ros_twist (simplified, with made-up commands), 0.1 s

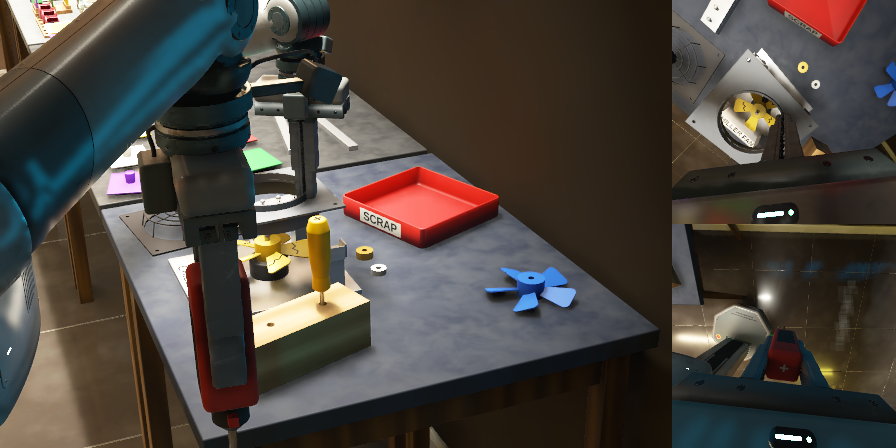R 367 -332 357, 1 0 -100, 17 -99 0, 42. L 446 446 153, 0 0 -100, 96 -28 0, 3. Base. Camera 422 -1021 777, 4 91 -42, 100 -6 -3

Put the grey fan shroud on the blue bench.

right_twist: {linear: {x: 0.000, y: 0.000, z: 0.000}, angular: {x: 0.00, y: 0.00, z: 0.00}}
right_gripper: {position: 0.031}
left_twist: {linear: {x: 0.128, y: -0.079, z: 0.130}, angular: {x: -0.02, y: 0.00, z: 0.15}}
left_gripper: {position: 0.000}
cmd_vel: {linear: {x: 0.000, y: 0.000}, angular: {z: 0.00}}
